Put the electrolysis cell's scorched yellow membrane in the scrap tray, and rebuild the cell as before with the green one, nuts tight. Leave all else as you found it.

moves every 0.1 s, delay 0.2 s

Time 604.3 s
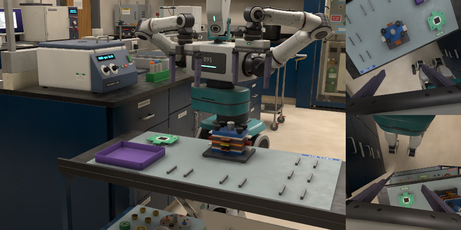C515 R517583692500600500573500432128e471526751 L579575646500600500427500568128e649519671

hold
B500500502
B501500509
B502500518
B503500526
L501500500 B504500534
B505500542
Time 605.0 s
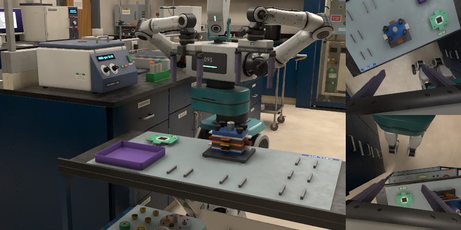C515 R519583690500600500576500435128e472526748 L583575646500600500424500565128e651519673

B506500550
R501500499 B507501557
L501500500 B508501563
B508500567
B509500572
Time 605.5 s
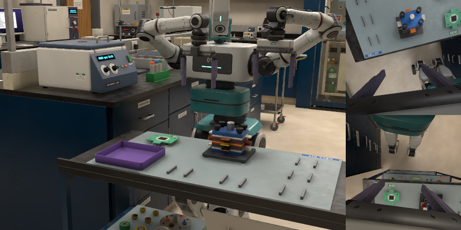C515 R533583679500600500587500450128e475526729 L604575648500600500413500550128e665519686

B509501576
B510501579
R501500500 B510501580
B510501581
B509501581
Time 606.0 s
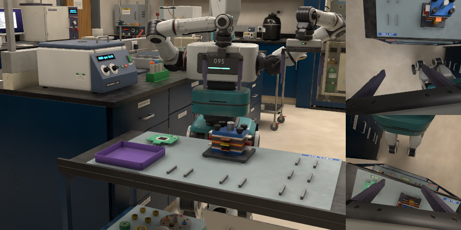C515 R557583667500600500597500476128e487526699 L634575658500600500403500523128e681519711

B509500580
B509500578
B509501575
B509501571
B508500566
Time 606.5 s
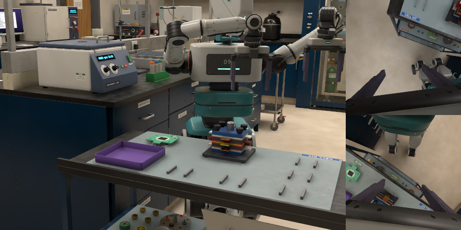C515 R585583664500600500600500507128e509526673 L661575678500600500400500493128e690519743

B507500561
R499500500 B507500555
B506501548
B505501540
B504500532
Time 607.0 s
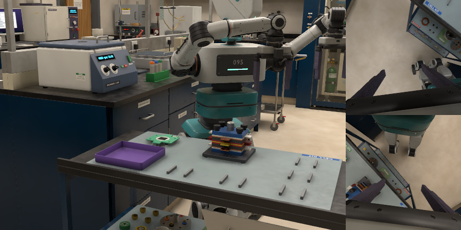C515 R607583667500600500595500530128e531526657 L677575698500600500405500470128e690519769

R499500500 L499500499 B503500524
B502500516
B501500507
hold
hold
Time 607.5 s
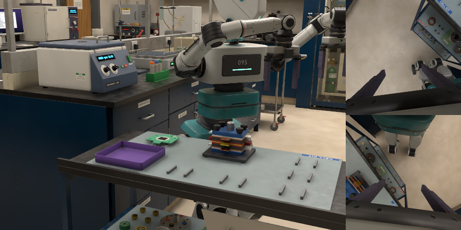C515 R615583669500600500592500539128e543526651 L683575707500600500408500461128e688519781

R497494498500512500460
R493489494500526500460
R484489488500540500460
R476492482500551500500e471486500
R472496479500556500460e467486501
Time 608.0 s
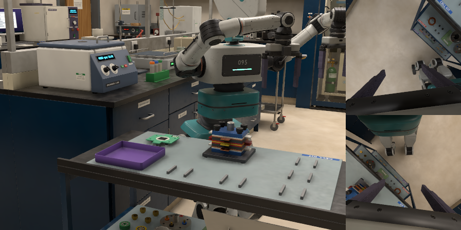C515 R613580667500600500599500513128e541525652 L683575707500600500408500461128e688519781

R471499479500558500460e467488501
R471500479501558500460e468489502
R472500479500558500460e469490504
R471501479500558500460e471491506
R471502478500558500465e472492507
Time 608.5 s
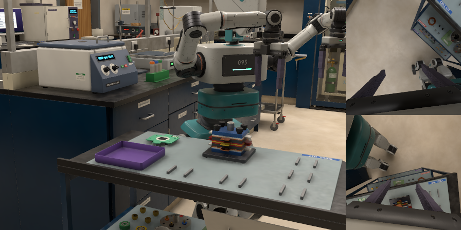C515 R597578656500600500559500419082e524518652 L683575707500600500408500461128e688519781

R471502478500558500500e474492508
R472502479500558500500e475492508
R472503479500558500500e477493509
R471504478500558500500e479494510
R471504479500558501500e480495510
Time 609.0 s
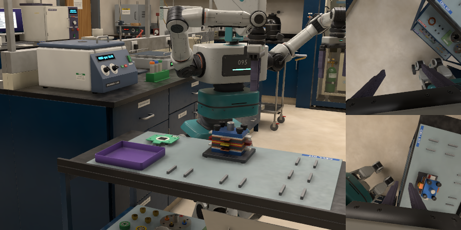C515 R582579644501600500454500411036e508513656 L683575707500600500408500461128e688519781

R472505479500558500500
R472507479500558500500e480505502
R472508479500558500500e479513496
R472510479500558501500e480517493 L500500500
R473512480500558501500e480519493
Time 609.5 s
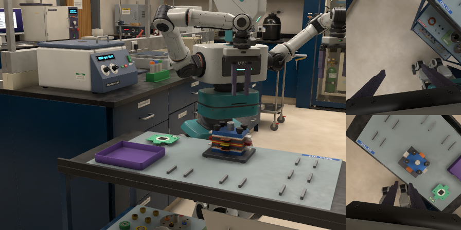C515 R566583633501600500400501501036e497512660 L683575707500600500408500461128e688519781

R475516481500559500500e481521492
R477520482500558500500e483519494
R482524487500554501500e488518494
R488525492500548501500
R495518495500532500500
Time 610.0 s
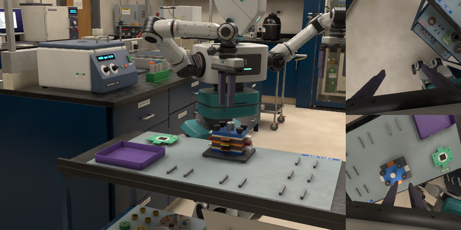C515 R552591622501600500455500589036e485523657 L683575707500600500408500461128e688519781

R499510498500516500500
R500505500
R500502500500501500500
hold
hold
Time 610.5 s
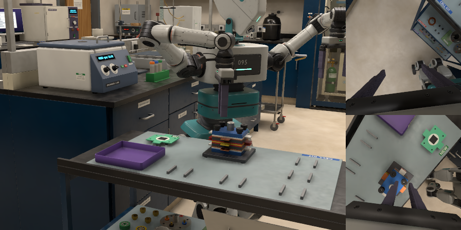C515 R550599621500600500495500600036e483527655 L683575707500600500408500461128e688519781

hold
R500506501
R500513502
R499519502
R500520501499500500500
R500516501
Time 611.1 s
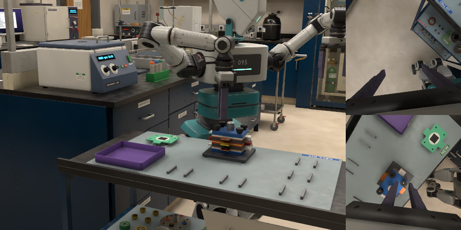C515 R550602621500600500495500600036e483528655 L683575707500600500408500461128e688519781

R500511500
hold
hold
R500500500500500500478
hold
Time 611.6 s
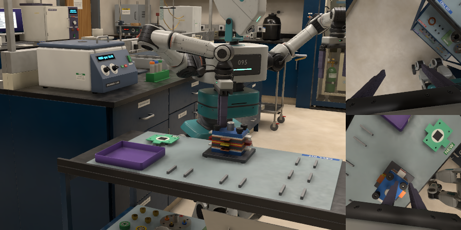C515 R550609622500600500495500600036e483530654 L683575707500600500408500461128e688519781

hold
hold
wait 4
R500500500500475500500
R500500500500450500500e496514495
R500499500500441501500
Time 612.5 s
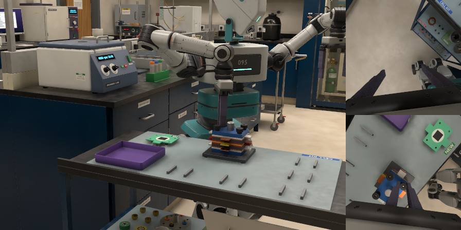C515 R550609622500600500495500600023e483530654 L683575707500600500408500461128e688519781

R500499500500441501500
R500499500500441500500
R500499500500440500500
R500499501500440500500e500505498
R500499501500441500500
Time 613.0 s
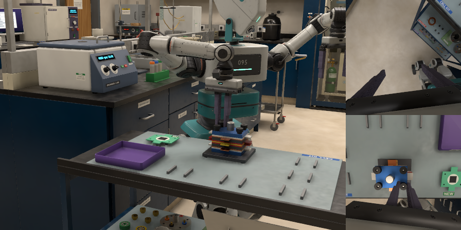C515 R550609621500600500411500546023e481536651 L683575707500600500408500461128e688519781

R500499501500441500500
R500499501500441501500
R500499500500441501500e500503499
R500499500500440500500
R500499500500440500500
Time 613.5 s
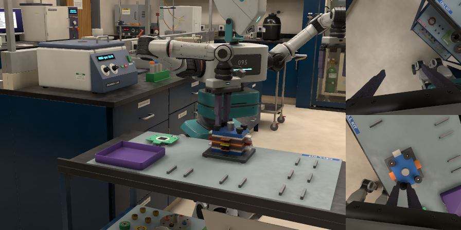C515 R550609621500600500420500440023e480540650 L683575707500600500408500461128e688519781

R500499500500441500500e499504499
R500499500500441500500
R500499500500441500500
R500499500500441500500e500503499
R500499500500440501500
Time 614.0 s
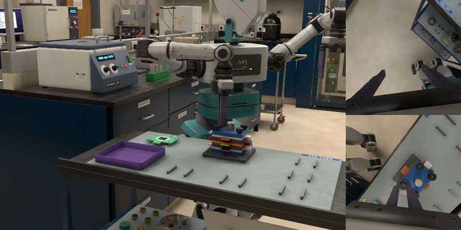C515 R550609622500600500519500402023e480543650 L683575707500600500408500461128e688519781

R500499500500440501500
R500499500500441500500e500503499
R500499500500441500500
R500499500500441500500
R500499500500441500500
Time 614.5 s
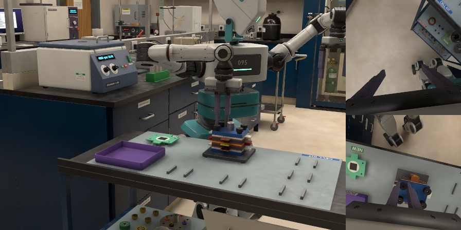C515 R550609621500600500597500475023e480545649 L683575707500600500408500461128e688519781

R500499500499444500511e500501500
R500499500499465500500
R500499500500488500500
hold
R500501501500504501500
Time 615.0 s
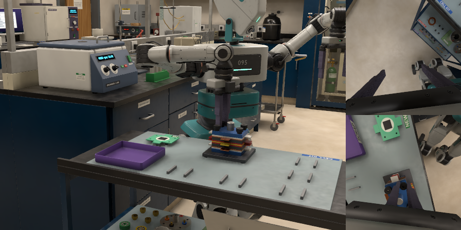C515 R550608621500600500576500565033e480547648 L683575707500600500408500461128e688519781

R500501501500525500500
R500500500500547500500
R499500500500557500500e500495501
R500500500500559500500
R500500500500560499500
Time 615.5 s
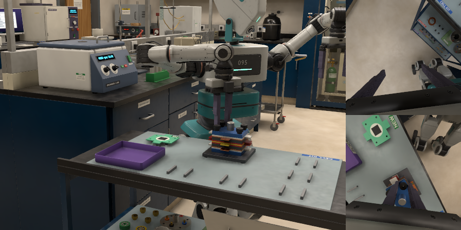C515 R550608622500600500594500535034e480547648 L683575707500600500408500461128e688519781

R500500500500560499500e500495502
R500500500500559500500
R500500500500559500500
R500500500500559500500e501495501
R500500500500559499500
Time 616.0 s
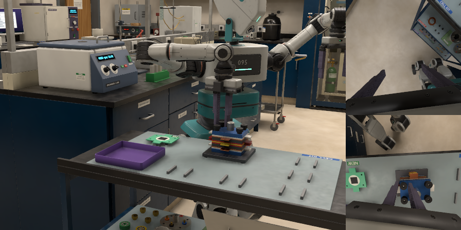C515 R550608622500600500572500431034e480544649 L683575707500600500408500461128e688519781

R501499500500560499500
R500500500500560500500e500494502
R500500500500559500500
R500500500500559500500
R500500500500559500500e501493502
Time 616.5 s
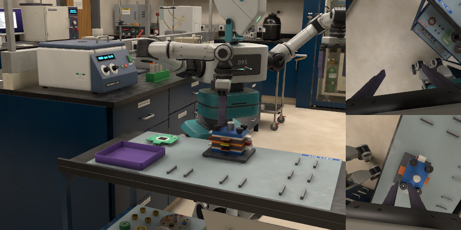C515 R550608622500600500469500405034e480541650 L683575707500600500408500461128e688519781

R500500500500559500500
R500500500500559500500
R500500500500559499500e500493503
R500500500500559500500
R500499500500559500500
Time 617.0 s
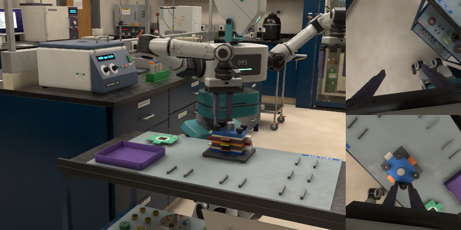C515 R550608622500600500401500486034e481538651 L683575707500600500408500461128e688519781

R500500500500560500500
R500500500500560500500e502492503
R500500500500559500500
R500500500500555500481
R500500500500534500500
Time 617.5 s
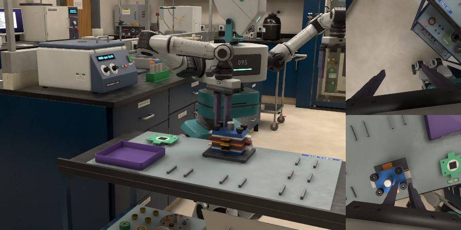C515 R550609622500600500445500583034e481535652 L683575707500600500408500461128e688519781

R500500500500512500500
hold
hold
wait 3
R500500500500475500500e500501499
R500500500500450500500
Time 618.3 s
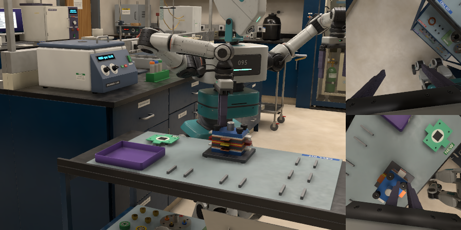C515 R550608622500600500495500600023e482533653 L683575707500600500408500461128e688519781

R500500500500442500500
R500500500500441500500
R500500500500441500500e499505498
R500500500500441500500
R500500500500440500500
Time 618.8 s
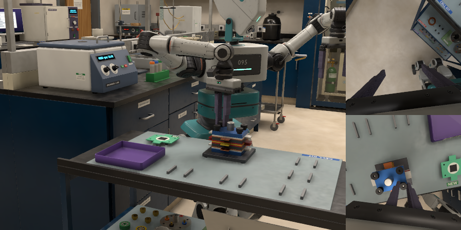C515 R550608622500600500424500565023e481536651 L683575707500600500408500461128e688519781

R500500500500440500500e500506498
R500500500499441500500
R500500500499441500500
R500500500500441500500e501504498
R500500500500441501500
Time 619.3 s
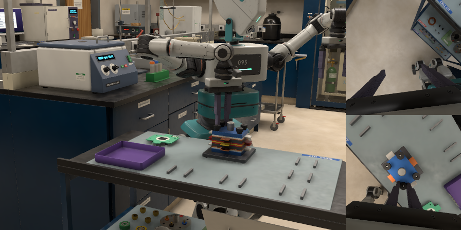C515 R550608622500600500409500459023e480539651 L683575707500600500408500461128e688519781

R500500500500440501500
R500500500500440500500e499504499
R500500500500441500500
R500500500500441500500
R500500500500441500500e499504499
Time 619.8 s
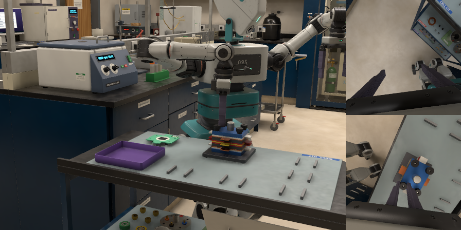C515 R550608622500600500497500400023e480542649 L683575707500600500408500461128e688519781

R500500500500441500500
R500500500500440500500
R500500500500440500500e498504500
R500500500500441500500
R500500500500441500500
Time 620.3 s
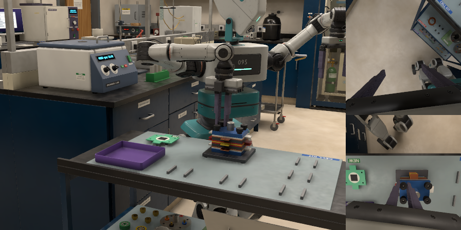C515 R550608622500600500589500454023e480545649 L683575707500600500408500461128e688519781

R500500500500441500500e498503500
R500500500500445500510
R500500500500465500500
hold
R500500500500498500500
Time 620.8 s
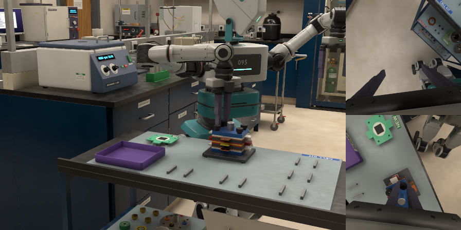C515 R550608622500600500582500558023e480547648 L683575707500600500408500461128e688519781

hold
hold
R500500500500504500500
R500500500500525500500
R500500500500548500500e501495501
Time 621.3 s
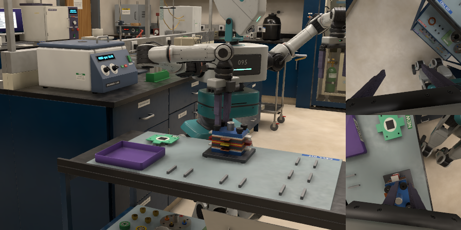C515 R550608622500600500575500566033e480547648 L683575707500600500408500461128e688519781

R500500500500557500500
R500500500500559500500
R500500500500559500500e500496501
R500500500500559500500
R500500500500560499500e500494502
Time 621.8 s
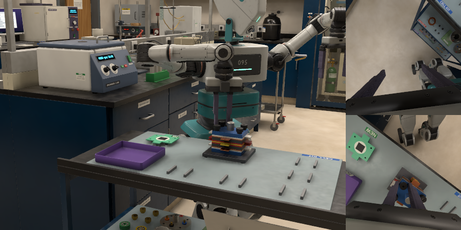C515 R550608621500600500600500491033e480546649 L683575707500600500408500461128e688519781

R500500500500560499500
R500500501500559500500
R500500501500559500500
R500500500500559500500e500493502
R500500500500559500500
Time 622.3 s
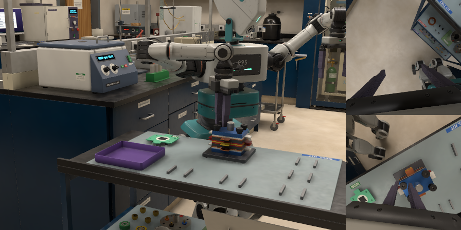C515 R550608622500600500535500406033e480543649 L683575707500600500408500461128e688519781

R500500500500559500500
R500501500500559500500e500495502
R500500499500560500500
R500500500500560500500
R500500500500559500500e500493503
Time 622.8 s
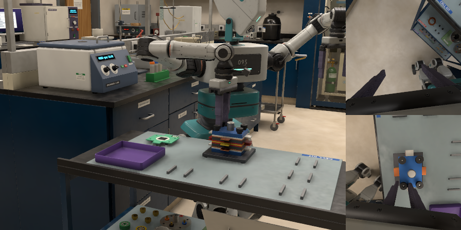C515 R550608622500600500431500427033e481540650 L683575707500600500408500461128e688519781

R500500500499559500500
R500500500499559500500
R500500500500559500500e501493502
R500500500500559500500
R501500500500559500500
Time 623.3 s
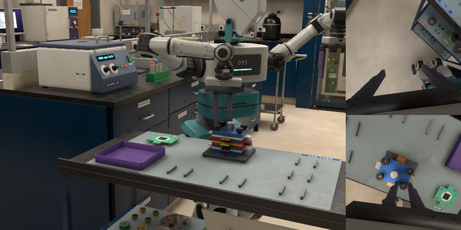C515 R550608622500600500405500531033e481537651 L683575707500600500408500461128e688519781

R500501500500559500500e502492503
R500500500500556500481
R500499500500535499500
R500499500500512500500
hold
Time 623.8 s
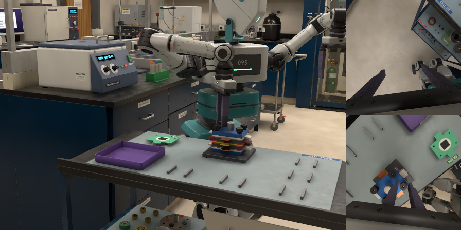C515 R550609622500600500484500599033e482533652 L683575707500600500408500461128e688519781

hold
hold
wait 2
R500501500500475500500
R500501500500450500500
R500501500500441500500e498506498
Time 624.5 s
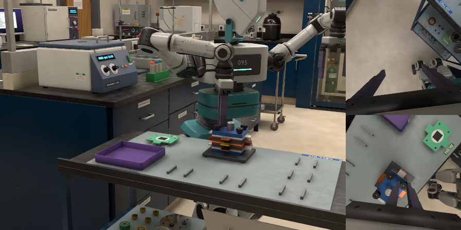C515 R550608622500600500495500600024e482533653 L683575707500600500408500461128e688519781

R500500500500441500500
R500500500500441500500
R500500500500441500500
R500500500500440500500e498505499
R500500500500440500500
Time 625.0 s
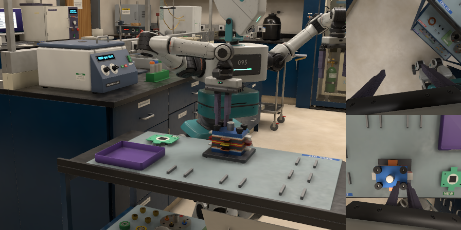C515 R550608621500600500411500546024e481537651 L683575707500600500408500461128e688519781

R500500500500441500500
R500500500500441500500e500505498
R500500500500441500500
R500500500500441500500
R500500500499440500500e499504499
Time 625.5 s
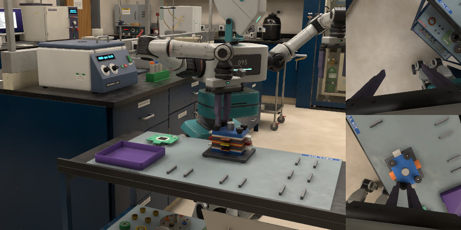C515 R550608621500600500420500440024e480540650 L683575707500600500408500461128e688519781

R500500500499440500500
R500500500500441500500
R500500500500441500500e499504499
R500500500499441500500
R500500500499440500500
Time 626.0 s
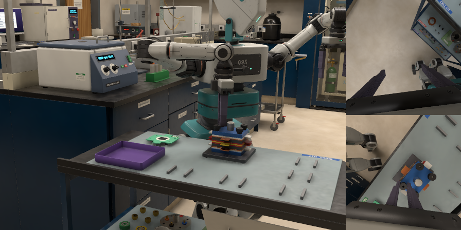C515 R550608622500600500519500402024e480543649 L683575707500600500408500461128e688519781

R500500500500440500500e498504500
R500500500500441500500
R500500500500441500500
R500500500500441500500e500503499
R500500500500441500500
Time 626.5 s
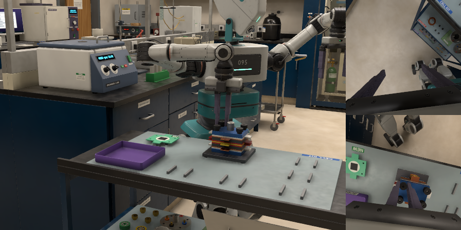C515 R550608622500600500597500475024e480545649 L683575707500600500408500461128e688519781

R500500500500444500510
R500500500500465500500
R500500500500488500500
hold
hold
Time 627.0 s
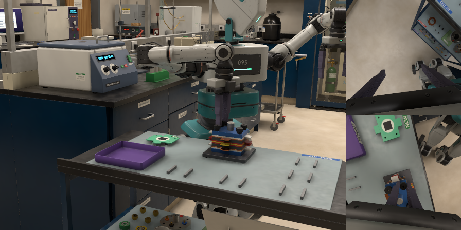C515 R550608622500600500576500565024e480547648 L683575707500600500408500461128e688519781

hold
R500500500500504500500
R500500500500525500500e498496502
R500500500500547500500
R500500500500557500500
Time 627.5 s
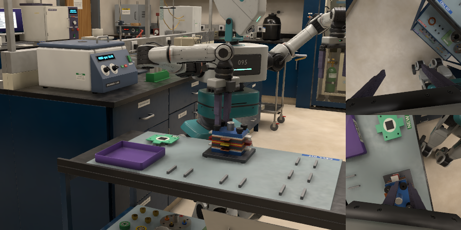C515 R550608622500600500576500565034e480548648 L683575707500600500408500461128e688519781

R500500500500559500500e499495502
R500500500500560499500
R500500501500559500500
R500500500500559500500e499494502
R501500499500559500500
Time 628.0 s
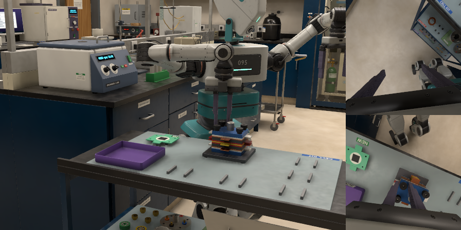C515 R550608622500600500595500469034e480545649 L683575707500600500408500461128e688519781

R500500500500559500500
R500500500500560500500e500494502
R500500500500560500500
R500500500500559500500
R500500500500559499500
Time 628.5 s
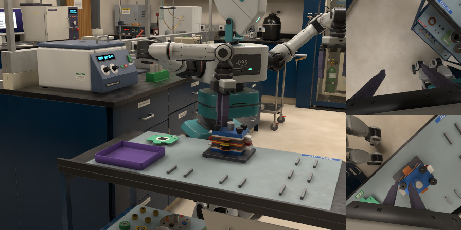C515 R550608621500600500513500401034e480542649 L683575707500600500408500461128e688519781

R500500500500559499500e499494503
R500500500500559500500
R500499500500559500500
R500500500500559500500e501493502
R500500500500560500500
